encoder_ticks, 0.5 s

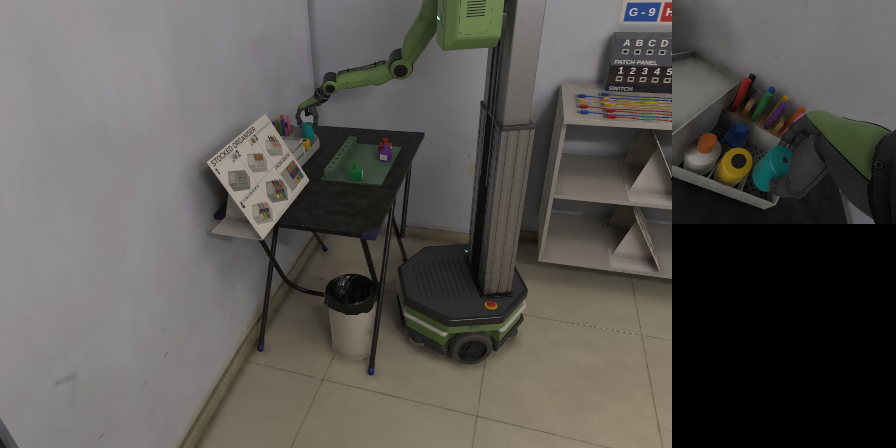R joints 21 20 58 -43 28, 591 -392 814, 6 -4 -100, 87 -49 7, 43, tips 15 18 124, 24 75 125, 6 75 125, -11 44 55. Torso joints 818. Base. Camera 497 1716 1628, 0 -85 -53, -100 4 -6
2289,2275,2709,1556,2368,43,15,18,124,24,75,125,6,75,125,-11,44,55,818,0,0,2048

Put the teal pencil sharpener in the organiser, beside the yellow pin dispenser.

2295,2274,2677,1583,2366,28,17,39,119,23,63,123,6,64,122,-11,44,55,818,0,0,2048
